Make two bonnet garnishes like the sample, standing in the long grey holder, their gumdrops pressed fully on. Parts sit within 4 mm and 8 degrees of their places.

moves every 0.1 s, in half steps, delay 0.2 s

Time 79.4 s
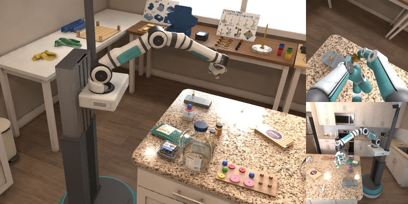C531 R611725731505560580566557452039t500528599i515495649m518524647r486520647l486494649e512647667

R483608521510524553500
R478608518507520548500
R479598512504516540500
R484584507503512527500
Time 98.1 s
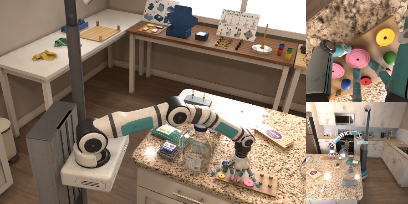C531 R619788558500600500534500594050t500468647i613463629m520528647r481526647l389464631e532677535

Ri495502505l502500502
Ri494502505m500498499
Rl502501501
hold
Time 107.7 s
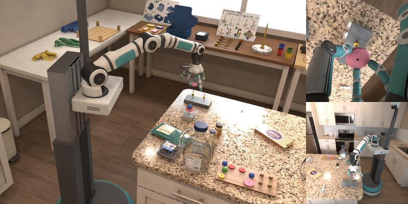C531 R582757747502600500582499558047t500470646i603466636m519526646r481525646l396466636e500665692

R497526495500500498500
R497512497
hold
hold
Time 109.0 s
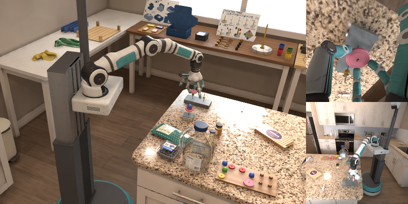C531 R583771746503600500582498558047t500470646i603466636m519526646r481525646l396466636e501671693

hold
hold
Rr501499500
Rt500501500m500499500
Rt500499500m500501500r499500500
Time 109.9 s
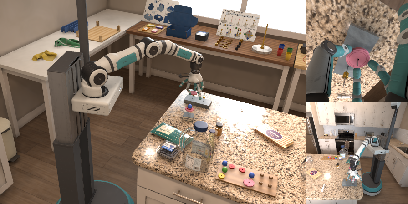C531 R583773747503600500582498558048t500469647i603466636m520527647r481526647l396466636e502673693

Rt500492500i503499498m504505500r496506500l497499498
Ri506498496m504505500l494498496
Ri507498495m502503500l493498495
Ri506498496l495498495
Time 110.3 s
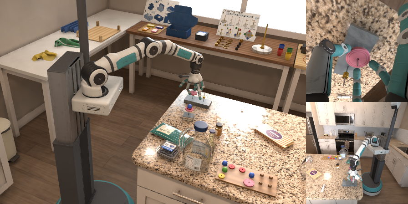C531 R583773747503600500582498558055t500465647i604466636m521530647r479529647l396466636e502673693

Ri504499497l497499497
Rl497499497
Rl498500498
R496494499
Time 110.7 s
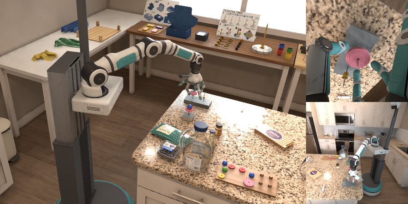C531 R583773747503600500582498558064t500460647i612464630m524533647r476532647l391464633e502673693

R496478499l496499496
R498460498l498499498
R503440497500500498500
R510428494503498495500l498499498
R524418491507496485500l496499496
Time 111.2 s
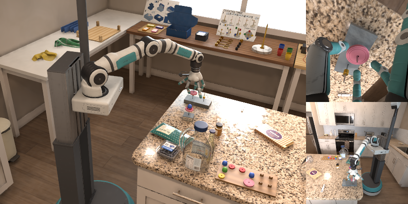C531 R583769747503600500582497558064t500460647i612464630m524533647r476532647l391465633e501671693

R542412485511494478500
R554408477512492472500
R560412468513490468500l498499498
R558420459512488466500
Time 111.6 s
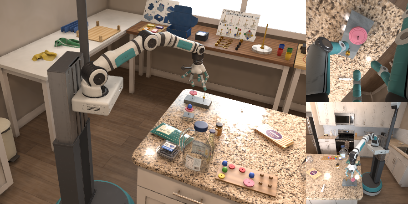C531 R590752745513599505579486560064t500460647i612464630m524533647r476532647l391465633e499659689

R549432453509488467500
R534452458505492475500l496499496
R518468471504496482500
R507484485502498490500
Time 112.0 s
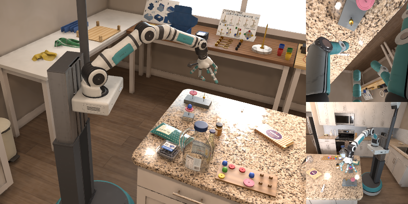C531 R603735738536592515568463564064t500460647i612464630m524533647r476532647l391464633e495646681

R501494494l498499498
hold
hold
Rl496499496
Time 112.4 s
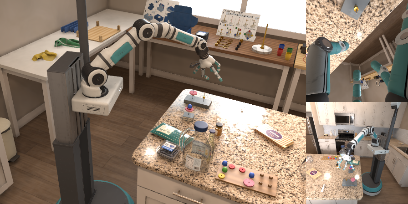C531 R607731734543589518563457564064t500460647i612464630m524533647r476532647l391465633e494642678

B499495500
B497486500
Rl498499498 B494475500
B491466500
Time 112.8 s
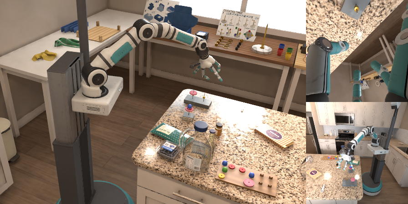C531 R606732733543589517563457564064t500460647i612464630m524533647r476532647l391465633e493642677

B489458500
Rl496499496 B488450500
B486444500
B485440500
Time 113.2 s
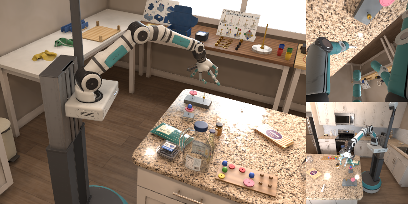C531 R599731718543589518563457564064t500460647i612464630m524533647r476532647l391464633e487641664

Rl497499498 B484437500
B484435500
Rl496499496 B484435500
Rl498499498 B484436500
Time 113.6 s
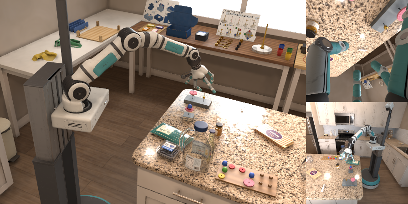C531 R588731692543589518563457564064t500460647i612464630m524533647r476532647l390464632e477642640

B485439501
B486444501
B488450500
B489457499
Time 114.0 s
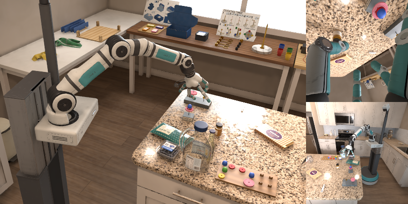C531 R576731667543589518563457564064t500460647i612464630m524533647r476532647l387463629e465642614

B491465500
B494474500
B496484500
hold
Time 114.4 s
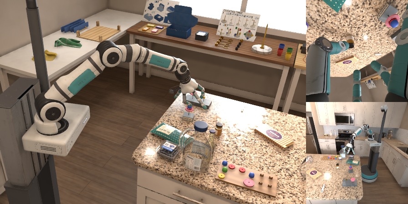C531 R569731650543589518563457564064t500460647i612464630m524533647r476532647l387463629e457642596

B503498500
B510496500
B517492500
B524488500
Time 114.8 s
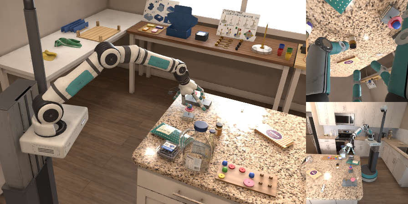C531 R569731648543589517563457565064t500460647i612464630m524533647r476532647l388463629e456642592

B530484500
B535482500
B539480500
B543479500
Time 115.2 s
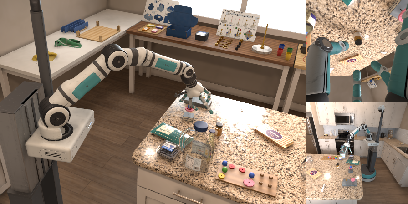C531 R579731639543589518563457564064t500460647i612464630m524533647r476532647l388463629e464642585

B547477500
B549476499
B549475499
B549476500
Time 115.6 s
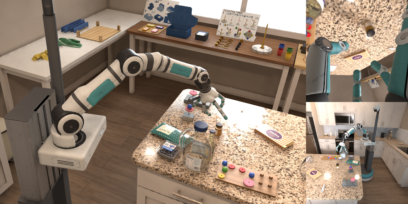C531 R596731627543589518563457564064t500460647i612464630m524533647r476532647l388463629e481642573

B549476500
B547477500
B544478500
B540480500
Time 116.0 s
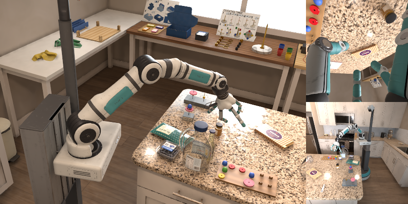C531 R616731612543589518563457564064t500460647i612464630m524533647r476532647l388463629e501642558

B535482499
B530485499
B525488500
B518491500
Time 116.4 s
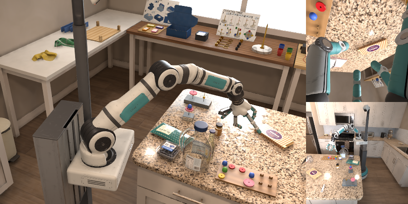C531 R631731601543589518563457564064t500460647i612464630m524533647r476532647l388463629e516642546

B511495500
hold
hold
hold
